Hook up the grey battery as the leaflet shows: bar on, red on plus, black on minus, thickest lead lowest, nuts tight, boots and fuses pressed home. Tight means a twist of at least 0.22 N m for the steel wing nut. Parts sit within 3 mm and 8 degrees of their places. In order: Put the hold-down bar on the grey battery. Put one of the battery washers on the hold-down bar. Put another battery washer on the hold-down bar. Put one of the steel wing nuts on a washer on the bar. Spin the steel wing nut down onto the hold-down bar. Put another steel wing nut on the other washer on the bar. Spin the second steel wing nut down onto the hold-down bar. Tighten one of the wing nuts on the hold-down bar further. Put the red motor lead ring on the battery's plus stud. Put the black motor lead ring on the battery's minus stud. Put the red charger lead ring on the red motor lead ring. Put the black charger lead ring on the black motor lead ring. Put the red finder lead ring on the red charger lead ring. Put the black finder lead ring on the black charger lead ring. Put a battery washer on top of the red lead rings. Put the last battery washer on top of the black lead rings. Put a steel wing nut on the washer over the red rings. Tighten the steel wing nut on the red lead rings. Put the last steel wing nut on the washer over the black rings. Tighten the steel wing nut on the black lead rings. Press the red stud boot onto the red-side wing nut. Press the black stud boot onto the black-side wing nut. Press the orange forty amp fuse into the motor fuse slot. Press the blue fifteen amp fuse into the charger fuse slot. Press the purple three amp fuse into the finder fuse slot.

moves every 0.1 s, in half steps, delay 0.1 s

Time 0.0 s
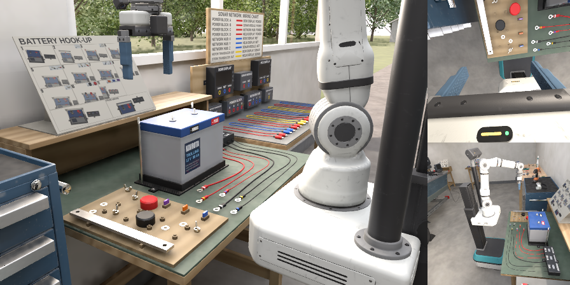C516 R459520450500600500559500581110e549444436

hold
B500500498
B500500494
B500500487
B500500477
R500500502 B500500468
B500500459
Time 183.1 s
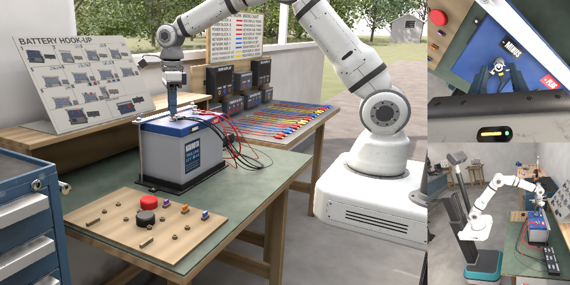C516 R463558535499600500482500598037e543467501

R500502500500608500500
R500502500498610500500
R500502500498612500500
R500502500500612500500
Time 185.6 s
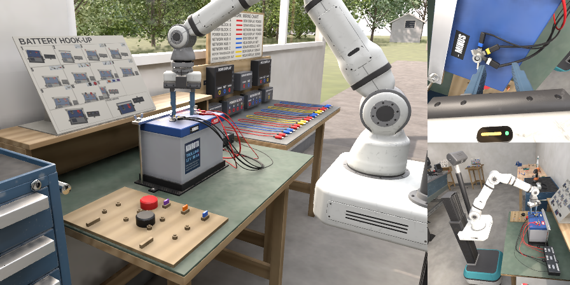C516 R468559530499600500600501501044e546464499

R488502566500472500500
R528500559500472502500
R555500534500472500500
R556498492502472500500
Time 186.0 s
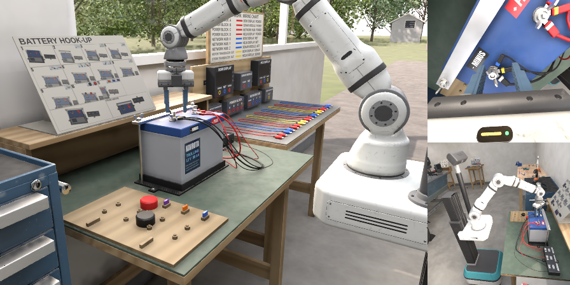C516 R468559541499600499598501522046e547465504

R539500461502474500500
R500500448500474500500
R463500453500472498500
R440500488500472498500
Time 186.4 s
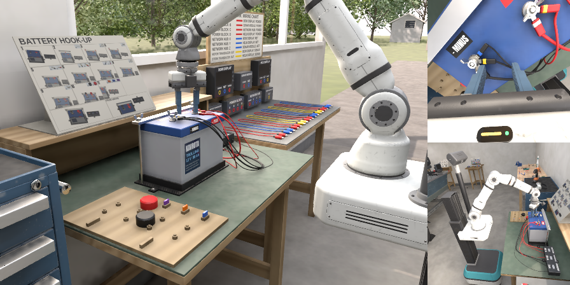C516 R472559534499600500591501541045e548462499

R439500522498472500500
R464502555498472502500
R498502568500472502500
R537500547500472500500
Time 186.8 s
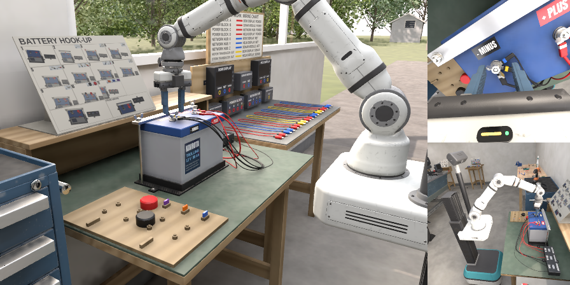C516 R463559539499600500582501557045e542468503

R557498518502472500500
R551498480502472500500
R525500451500472500500
R484500445500472498500
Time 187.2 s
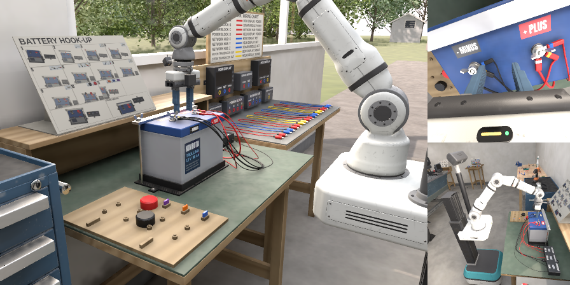C516 R472560542499600500566501575045e549463502

R451500463500472498500
R436502498500472500500
R441502532500474500500
R472500557500474502500
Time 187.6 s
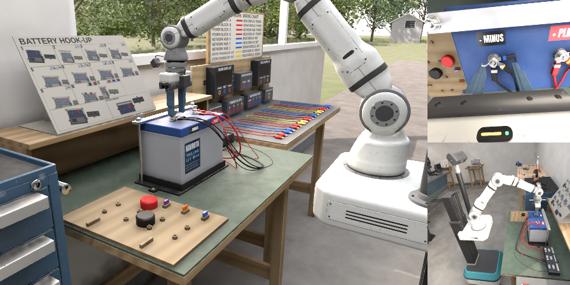C516 R463560537500600500549500587045e541469503

R512500560500472500500
R545498535500472500500
R556500504500472500500
R539500465500472500500
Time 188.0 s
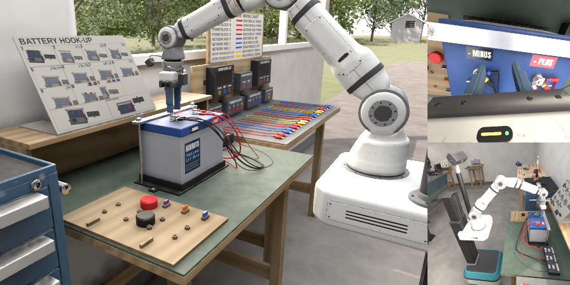C516 R466560547500600500530500595045e544468506

R510498442500472500500
R468500447500472500500
R443500468500472500500
R436500508500472500500
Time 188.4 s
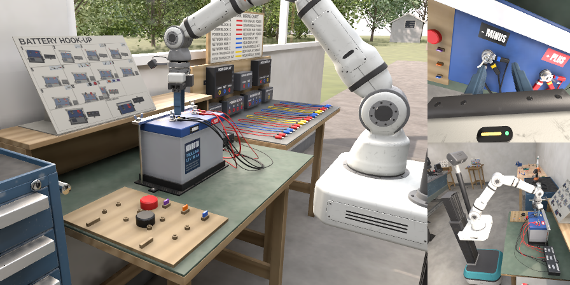C516 R467560538499600500512500599045e545466502

R449502540500474500500
R488502558500474500500
R524500553500472502500
R547500523500472502500
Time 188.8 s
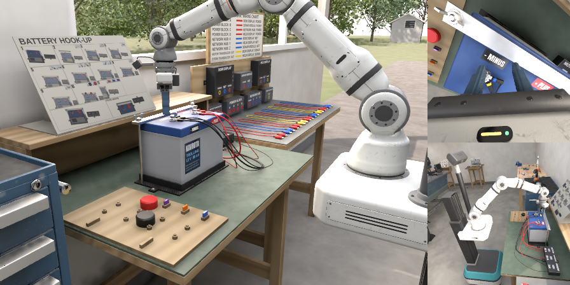C516 R457560544500600500491500600046e537474506

R554500486500472500500
R529498453502472500500
R496498438502474500500
R465498455500484498500
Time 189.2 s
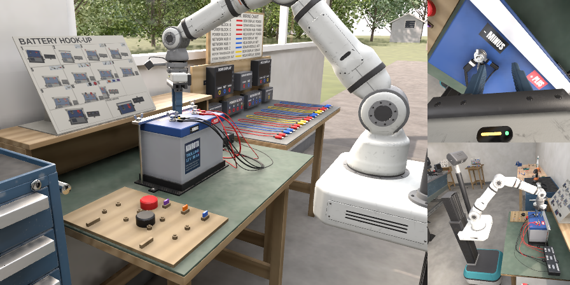C516 R465560541499600500468499595044e543467503

R449500480
R458502497
hold
hold
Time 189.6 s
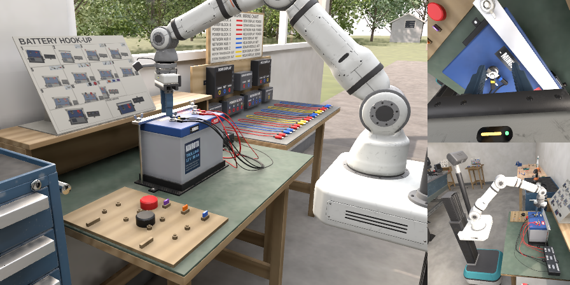C516 R457561537500600500464500593045e538472503

hold
R510504494500500500495
R522508491500500500483
R526506491
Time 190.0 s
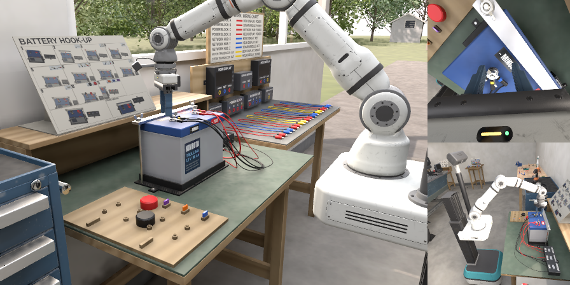C516 R458561536500600500464500593045e539471502

R522504495
hold
R504500500
hold
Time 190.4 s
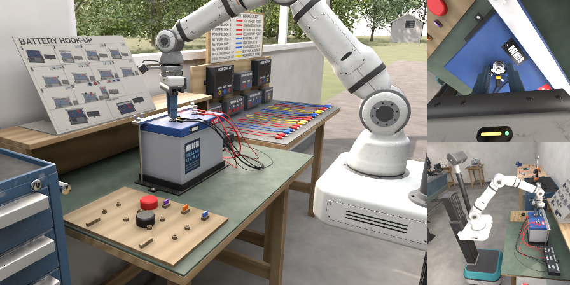C516 R463562535500600500464500593028e542468501

R500500500500500500472
hold
hold
hold
hold
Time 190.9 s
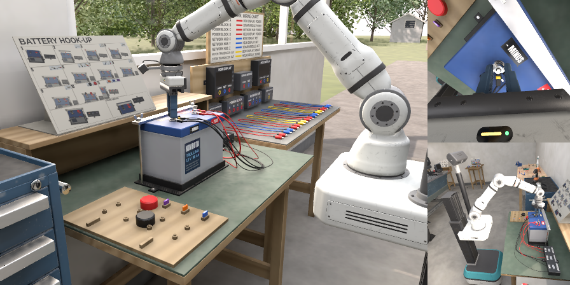C516 R463562535500600500464500593015e542468502

hold
hold
hold
R500498500500544500500
R500498500500590500500
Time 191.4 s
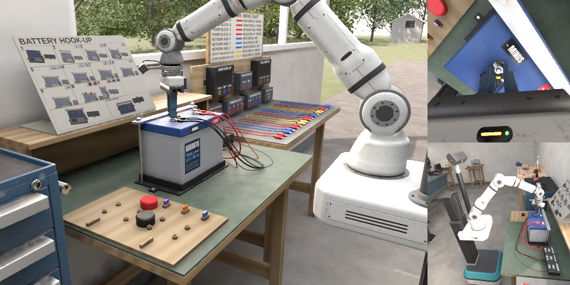C516 R463562535500600500467500595015e542468502

R500498500500606500500
R500498500500606502500
R500498500500608502500
R500498500498608500500
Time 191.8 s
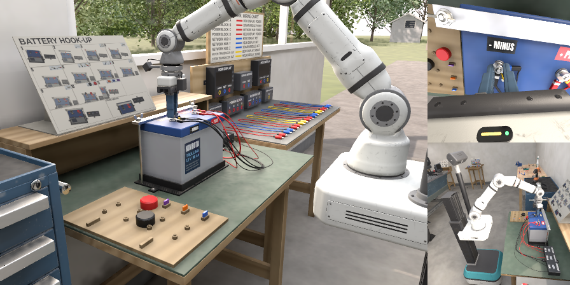C516 R463562535499600500553500585015e542468501

R500498500498606500500
R500498500500608500500
R500498500500608502500
R500498500500608502500
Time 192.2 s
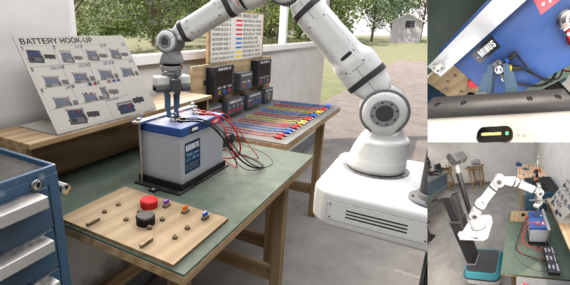C516 R463562535499600500598500521015e542468502

R500498500500608500500
R500498500500608500500
R500498500500608500500
R500498500500602502500
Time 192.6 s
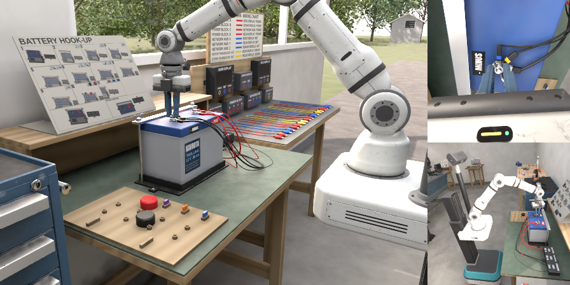C516 R463562535500600500583500445015e542468501

R500500500500578502500
R500500500500472500500
hold
hold
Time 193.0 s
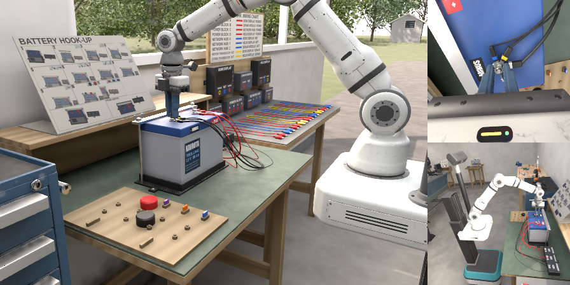C516 R463562535500600500579500439015e542468501

hold
hold
R500500500500498500514
hold
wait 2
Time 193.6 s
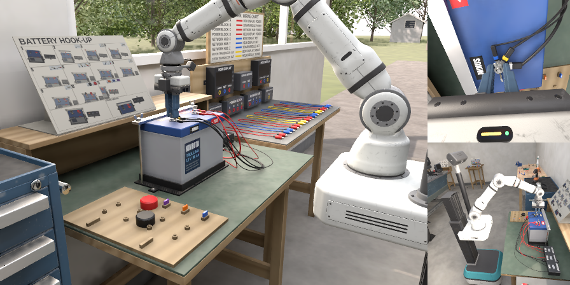C516 R463562535500600500580500440020e542468502

hold
hold
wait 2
R502478500
R500458494
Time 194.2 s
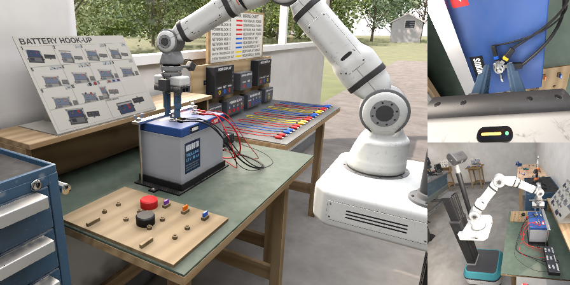C516 R463561535500600500580500440029e542468501

R495450476500492500500
R487456450500484500533
R477478415500472500500
R471502389500460500500
